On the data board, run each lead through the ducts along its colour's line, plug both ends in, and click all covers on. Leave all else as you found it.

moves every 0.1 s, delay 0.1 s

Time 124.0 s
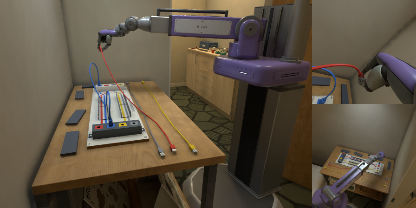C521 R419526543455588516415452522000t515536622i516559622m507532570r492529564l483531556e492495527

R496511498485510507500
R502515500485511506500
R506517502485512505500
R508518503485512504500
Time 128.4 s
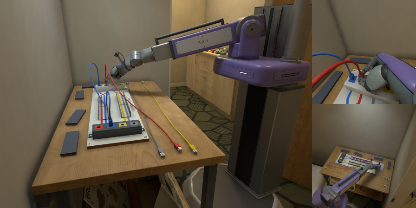C521 R426569541430569483475499597000t516537622i516560622m507532570r492529564l483531556e495531520

R500504501
R500504500
Rt502520491i502481494
hold
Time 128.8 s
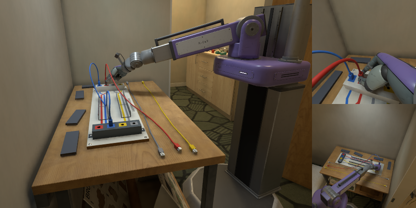C521 R426571541429569483475499597000t516538621i517561622m507532570r492529564l483531556e495532520

hold
hold
hold
hold
R500502500
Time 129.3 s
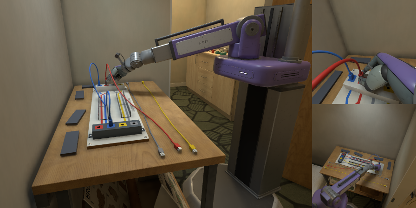C521 R426570541429569483475499597000t516538622i516561622m507532570r492529564l483531556e495532520

hold
R500501501
R501500501
R501500500
R500499498
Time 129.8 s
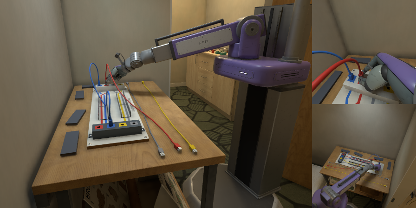C521 R426570541429569483475499597000t516538622i516561622m507532570r492529564l483531556e495532520

hold
R501500500
R501501501
R501501500
